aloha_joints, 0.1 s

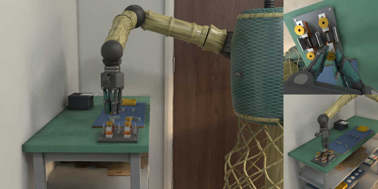R joints 110 26 62 96 -73 -71 -152, 768 -32 98, 0 0 -100, 56 -83 0, 21. Torso joints 635. Camera 1219 1398 394, -37 -92 -16, -93 37 0
[1.914, 0.454, 1.091, 1.675, -1.282, -1.234, -2.645, 0.19, 0.635]

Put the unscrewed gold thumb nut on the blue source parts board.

[1.948, 0.473, 1.048, 1.724, -1.270, -1.201, -2.217, 0.16, 0.636]
